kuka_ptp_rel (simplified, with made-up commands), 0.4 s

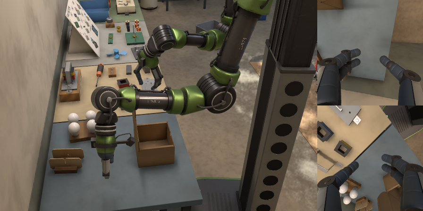R joints -36 -9 116 -36 -86 -120, 409 -66 979, 3 1 -100, -88 48 -2, 48, tips 0 -33 146, 12 32 146, -12 32 146. L joints 19 9 95 -29 -93 -105, 504 400 957, 8 -15 -99, -11 98 -16, 40, tips 0 29 146, 12 -28 147, -12 -28 147. Torso joints 768. Base. Camera 304 1170 1734, 4 -82 -57, -100 -5 -1

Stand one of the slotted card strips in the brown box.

R: PTP_REL {A1 -0.03, A2 -0.06, A3 0.08, A4 -0.02, A5 -0.01, A6 0.02}
L: PTP_REL {A1 -5.12, A2 13.89, A3 -20.67, A4 2.82, A5 0.85, A6 7.06}
L: GRIP(40.1)
